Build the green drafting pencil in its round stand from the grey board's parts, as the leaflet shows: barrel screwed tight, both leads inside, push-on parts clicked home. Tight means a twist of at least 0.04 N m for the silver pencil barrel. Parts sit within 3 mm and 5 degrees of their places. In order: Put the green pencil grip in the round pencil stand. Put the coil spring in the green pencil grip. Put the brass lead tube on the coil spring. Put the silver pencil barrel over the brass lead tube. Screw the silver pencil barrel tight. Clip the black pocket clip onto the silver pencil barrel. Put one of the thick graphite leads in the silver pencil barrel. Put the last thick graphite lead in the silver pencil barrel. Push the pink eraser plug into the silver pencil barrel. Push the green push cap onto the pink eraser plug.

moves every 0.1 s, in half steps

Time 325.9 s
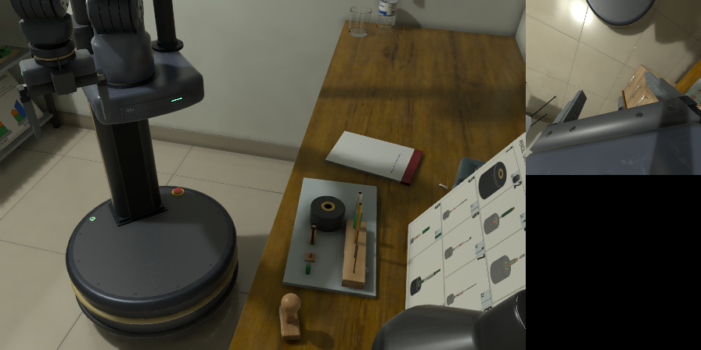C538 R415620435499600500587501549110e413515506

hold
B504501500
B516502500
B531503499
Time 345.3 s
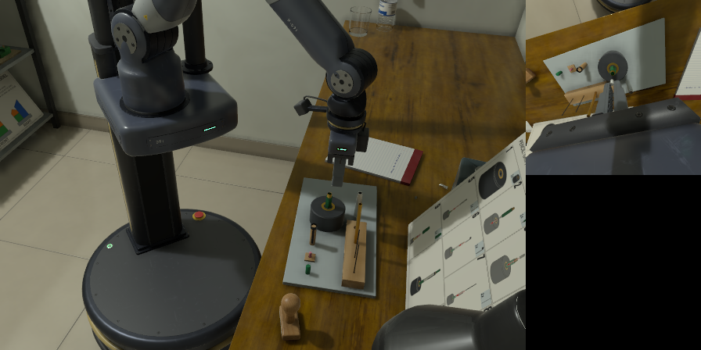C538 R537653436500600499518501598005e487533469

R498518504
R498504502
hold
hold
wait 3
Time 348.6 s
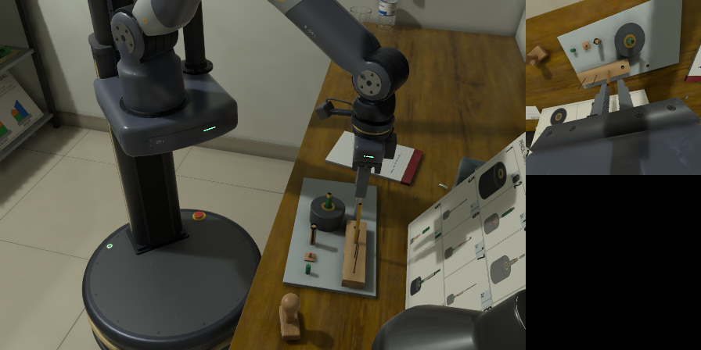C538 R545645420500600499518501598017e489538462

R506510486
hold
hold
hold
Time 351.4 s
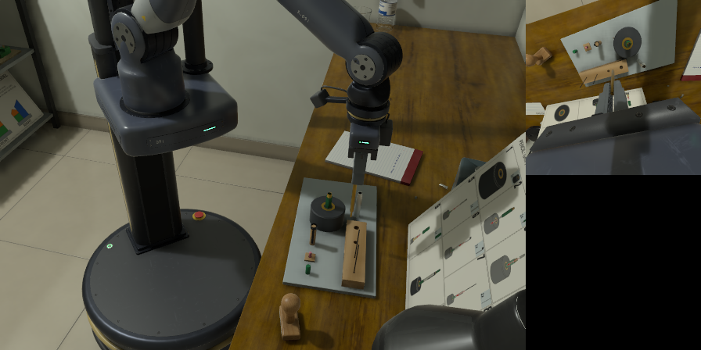C538 R542638424501600497518503598006e486533466

R461458568502500502500
R465476564504500502500
R475496546
R484506530
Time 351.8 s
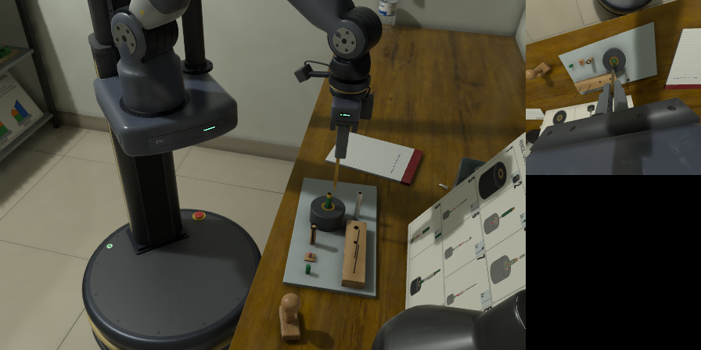C538 R536635436501600499518501598006e479525474

R492506514
R496502504
hold
hold
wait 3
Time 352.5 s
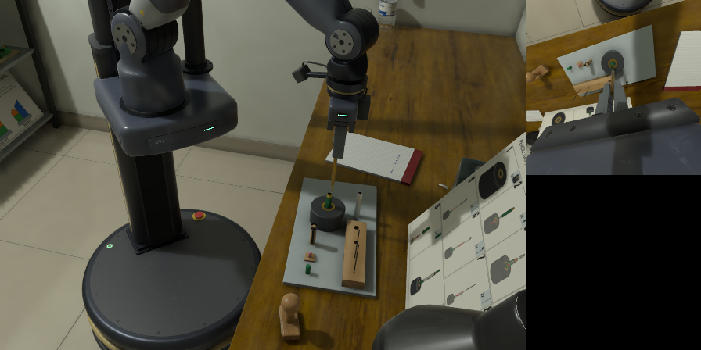C538 R536635437500600499518501598006e479525475

R494504500
R492510500502500502500
R494516500
R496520500
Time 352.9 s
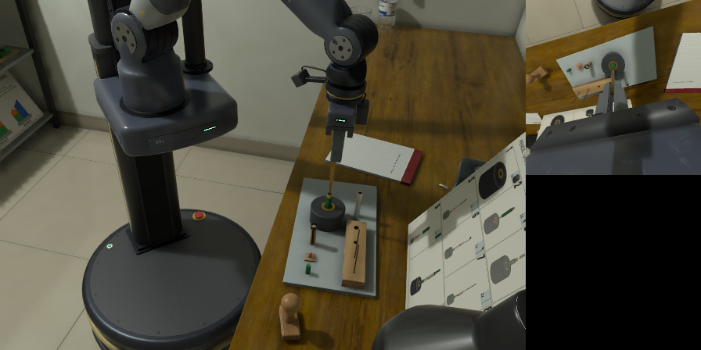C538 R535638437499600500518500598006e480526474

R498518502
R498514500
R498512500
R498514500
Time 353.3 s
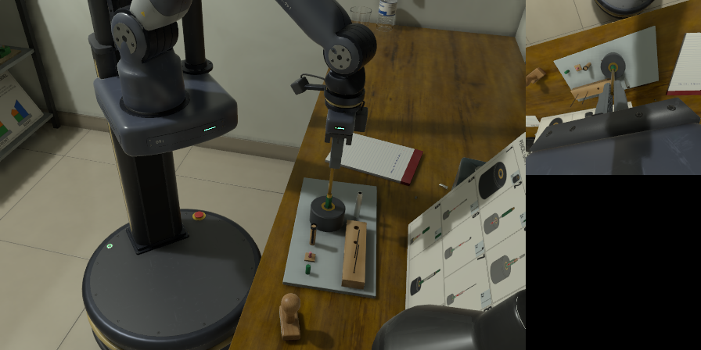C538 R535641437499600500518500598006e481527473

R498520500
R498528500
R498532500
R498530500
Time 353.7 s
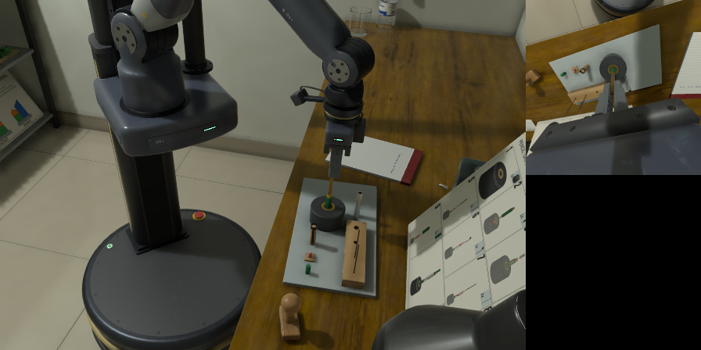C538 R535648437499600500518500598006e484530471

R498522500
R498514500
R498514500
R498518500
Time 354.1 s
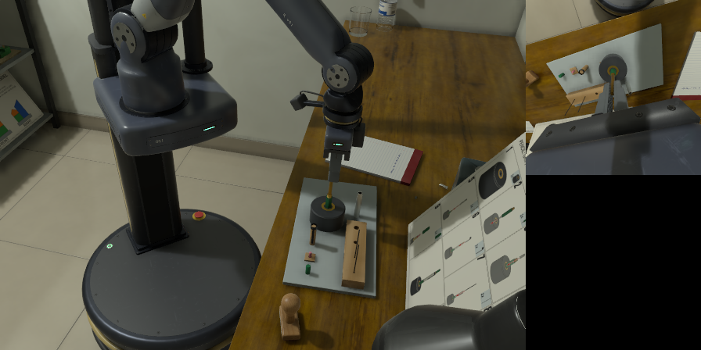C538 R535650437500600500518500598006e485531470

hold
hold
hold
R496508502
R496502502500500500512
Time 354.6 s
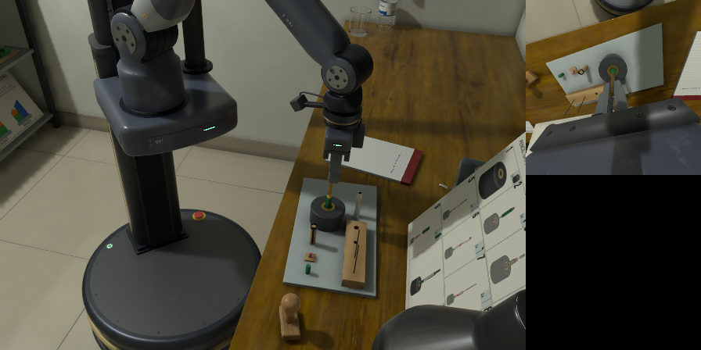C538 R535650437500600499518501598006e485531470

R496500500
hold
hold
R498494502500500500504
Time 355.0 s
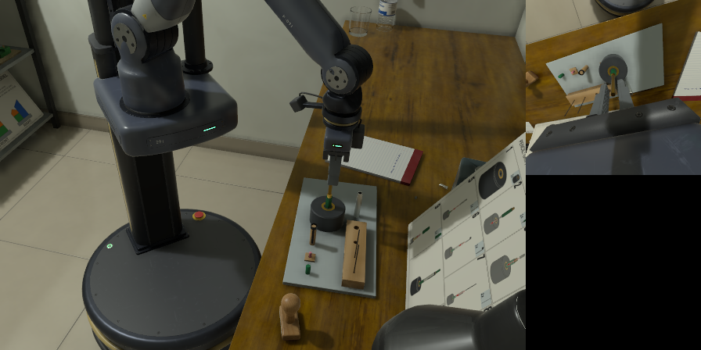C538 R535650437500600500518500598022e485531470

R498480502
R498464500
R500448500500494500500
R502446502500488500500
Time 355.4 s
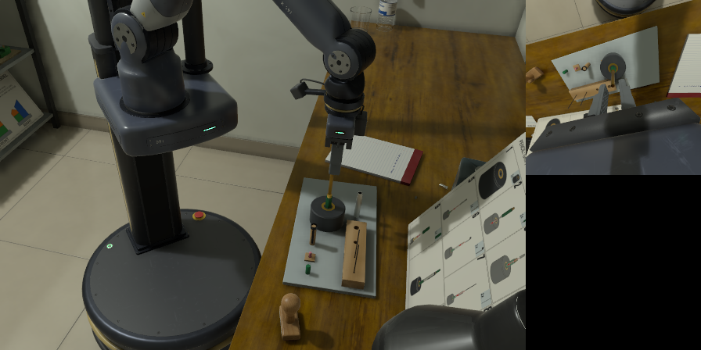C538 R535642437500600500515501599022e482528472

R516466506500480500500
R530496508500474500500
R538524510500470500500
R536538510500466500500
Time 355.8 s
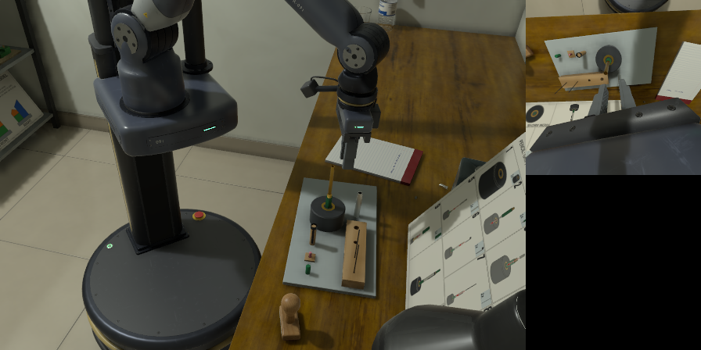C538 R542643439499600499495501600022e484529473

R534546510500464498500
R530548508500466498500
R526550506500466498500
R522548506500468500500
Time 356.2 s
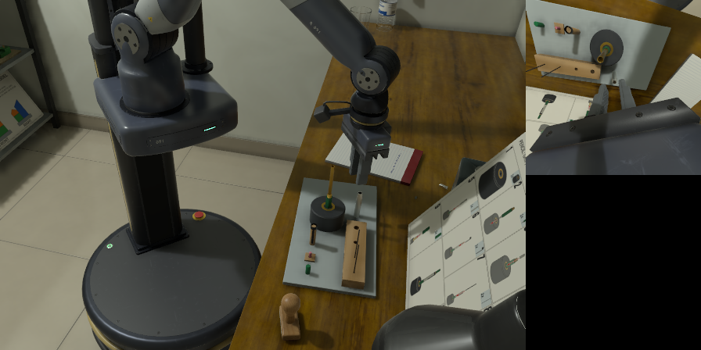C538 R548654441500600500469500595022e492536471

R516540506498474500500
R508530504498482498500
R502514500500490498500
R498504500
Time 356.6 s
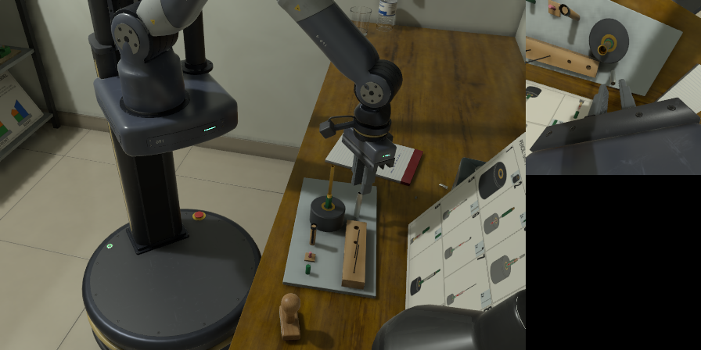C538 R550659441500600499458501591022e497541470

hold
hold
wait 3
R498508500
R498520498
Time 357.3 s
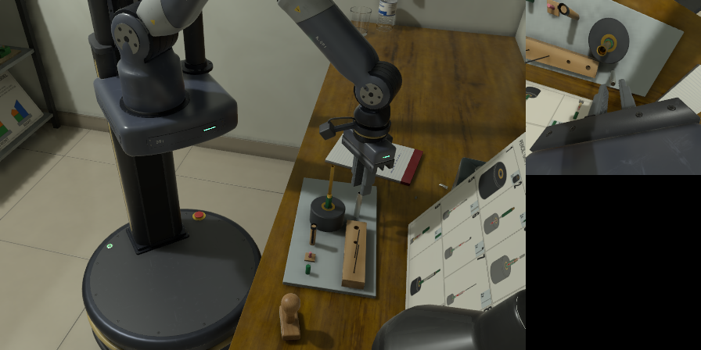C538 R550661441500600499458501591022e497541470

R498532498
R498538500
R498526500
R498514502
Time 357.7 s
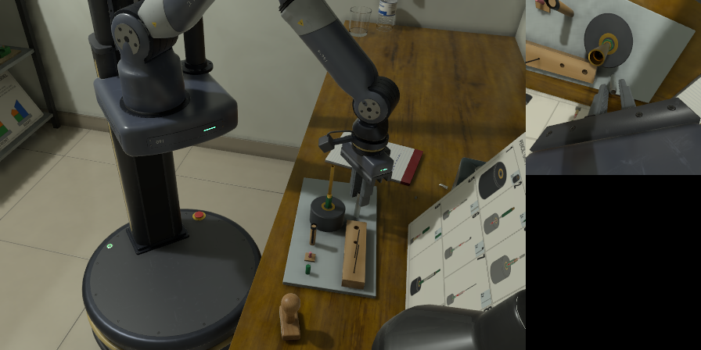C538 R550667441500600499458501591022e500545468

hold
hold
R498498500500500500478
hold
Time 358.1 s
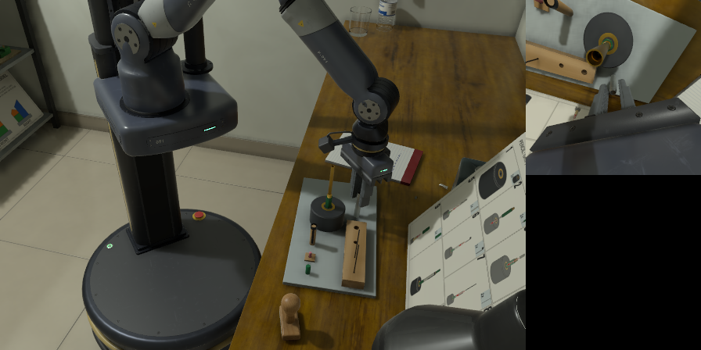C538 R550668441500600499458501591017e500546468

hold
hold
hold
hold
R498480500
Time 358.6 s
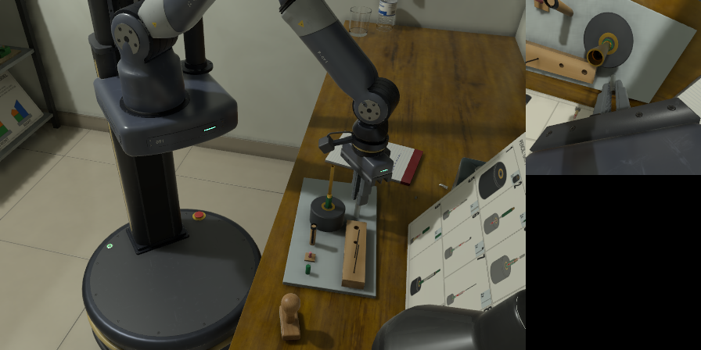C538 R550668441500600499458501591011e500546468

R498460500
R496442502500494500500
R496434502500484500500
R494432500500476500500
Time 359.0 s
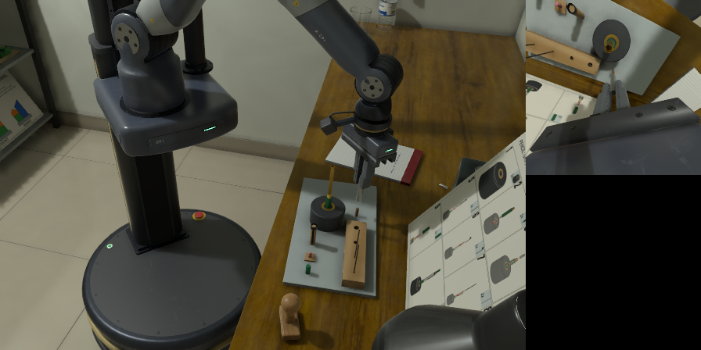C538 R550655441500600499451501587011e495539471

R490434500500468500500
R486436498500466500500
R482436498500464500500
R476440498500464500500
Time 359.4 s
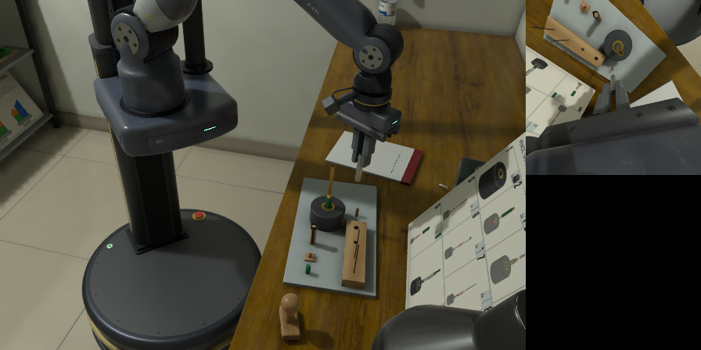C538 R547641441501600499430501572011e489532474

R472440496500464500500
R468442496500466500500
R462444496500466500500
R456454493500466500500
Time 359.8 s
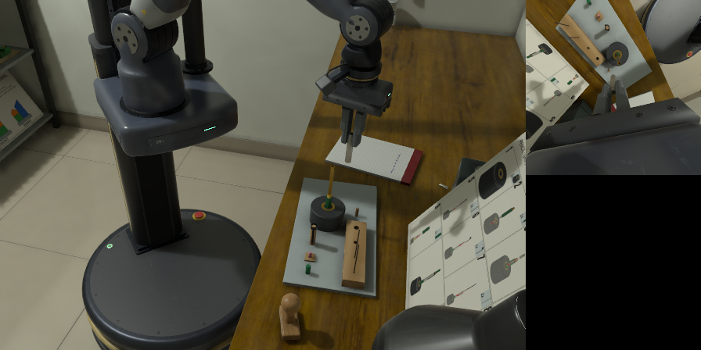C538 R540629439501600499414501551011e480525476

R456466491500468502500
R466490494500474502500
R478508498500482500500
R488512500500490500500
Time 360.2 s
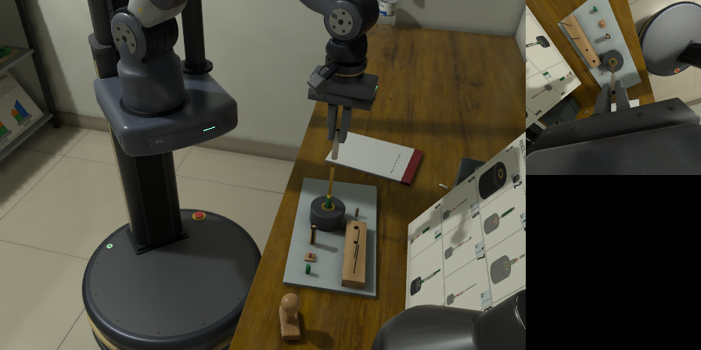C538 R534628438500600499406500535011e475522477

hold
hold
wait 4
R498508498
R498516494
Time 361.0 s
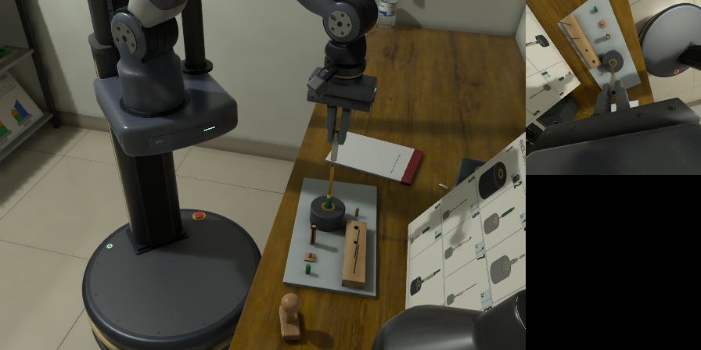C538 R534629438500600499406500535011e475522477

R498516496
R498512498
R498514500
R498518500
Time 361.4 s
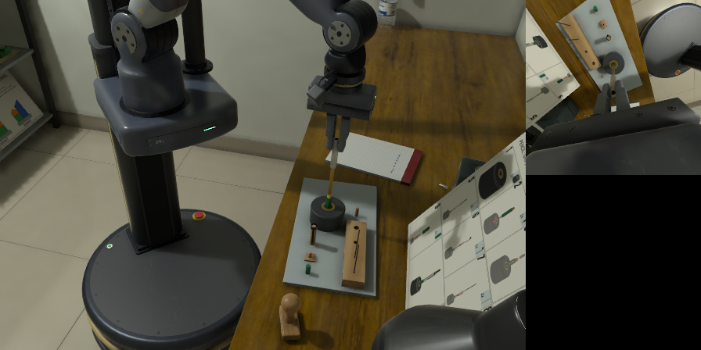C538 R534633437500600499406500535011e477524475

R498526500
R498536500
R498544500
R498550500
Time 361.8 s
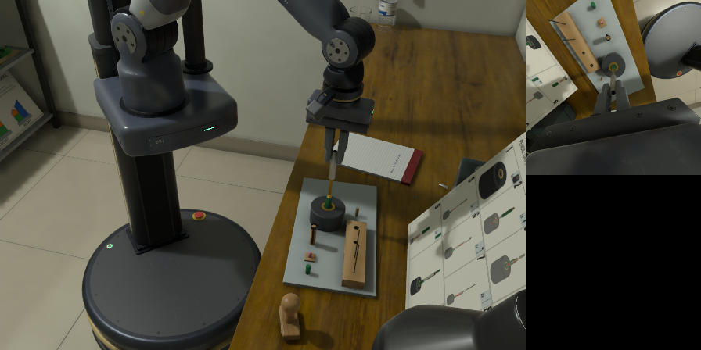C538 R534640437500600499406500535011e480526473

R498546500
R498538500
R498524502
R498514500
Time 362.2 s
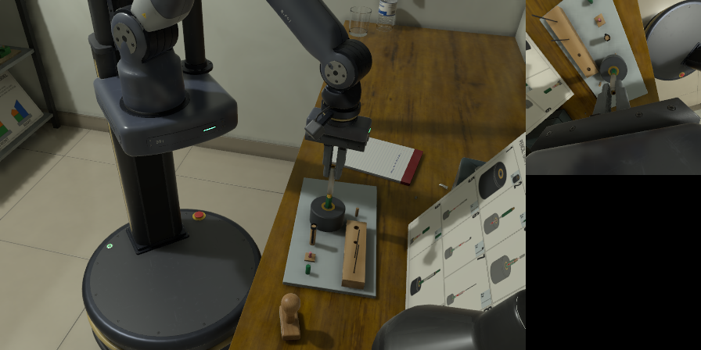C538 R534649437500600499406500535011e484530471

R498506500
R498504500
R498504500
hold
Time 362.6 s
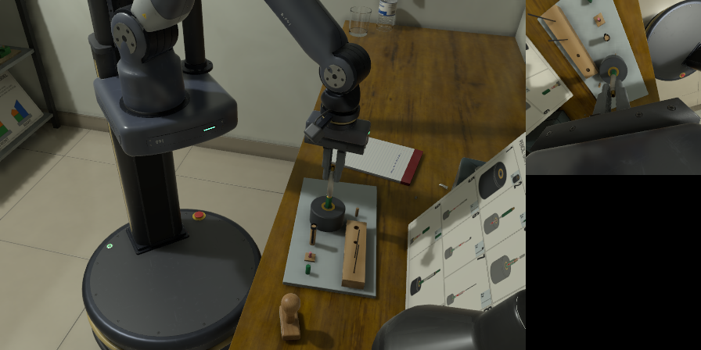C538 R534650437500600499406500535011e484530470

R500502500
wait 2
R498502500498500500510
R498502500498500500507
R500502500500500498500
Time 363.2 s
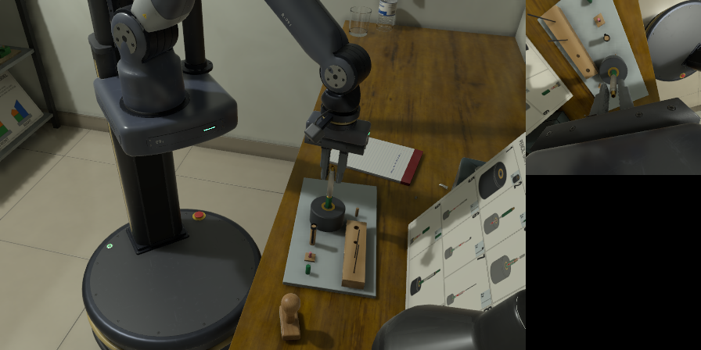C538 R534651437500600499406500535018e485531470

hold
hold
R496498500
R496498500500478500500
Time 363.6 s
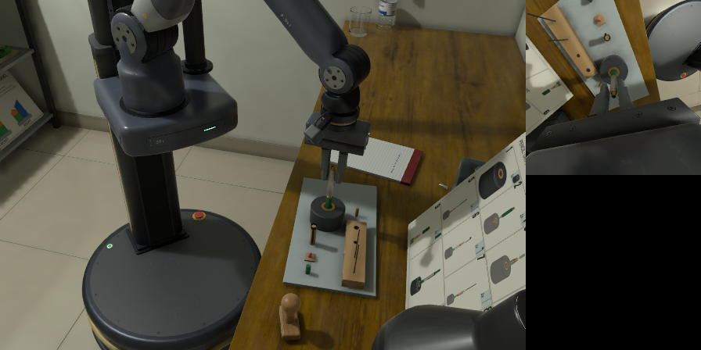C538 R534651437500600499406501533018e485531470

R498498500500442500500
R498498500500416500500
R498498500500408500500
R498498500500406500500
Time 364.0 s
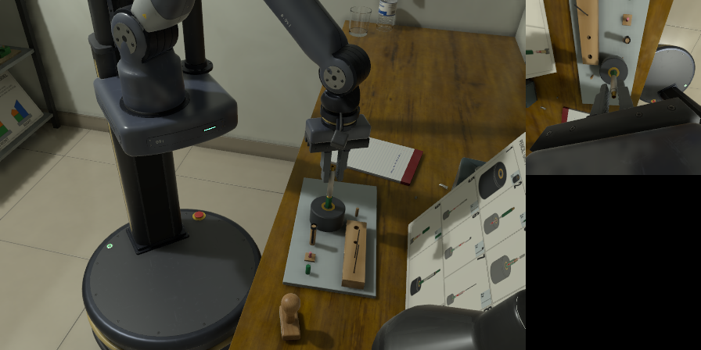C538 R534651437500600499404500472018e485531470

R498498500500404500500
R498500500500426500500
R498500500500464500500
hold
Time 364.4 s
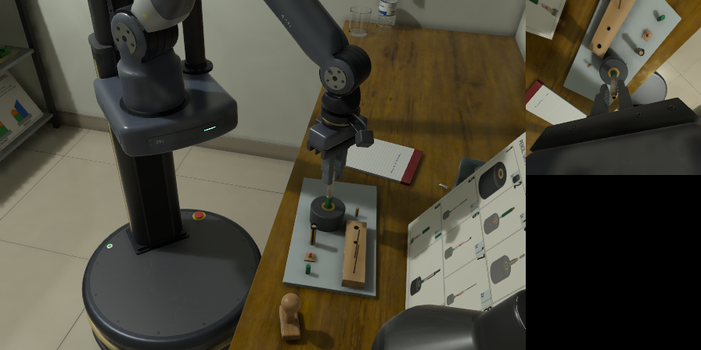C538 R534651437500600499424500435018e485531470

hold
R498498500500500500482
hold
hold
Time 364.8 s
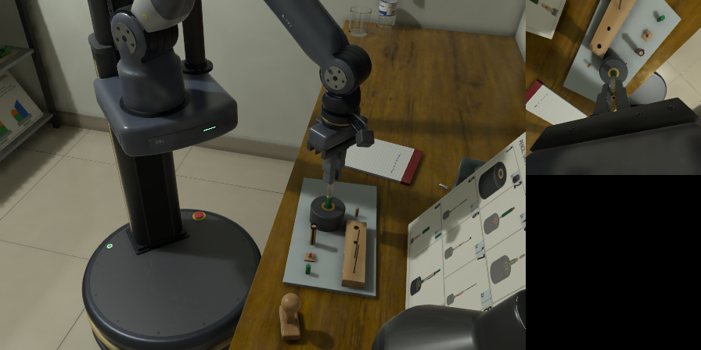C538 R534651437500600499424499435011e485531470

hold
R498498502500526500500
R498498502500570500500
R498498502500600498500
